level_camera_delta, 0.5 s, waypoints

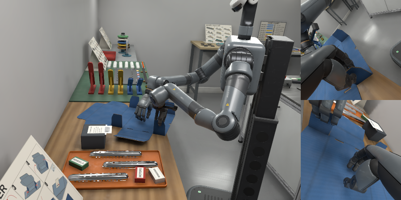R 7 665 1379, 1 100 1, -58 2 -81, 27, tips 17 27 122, 26 70 124, 6 72 124, -15 75 121. L 85 621 1227, -10 99 4, -27 1 -96, 9, tips 18 -38 120, 25 -62 123, 6 -66 123, -14 -68 121. Base. Camera 693, 2 37 93, 100 -5 0

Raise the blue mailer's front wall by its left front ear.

R497520499500501501512t499492501i500504501m500502500r500500500 L499501487511502537515t499511503i500494502m500498501r500500500 B500500500
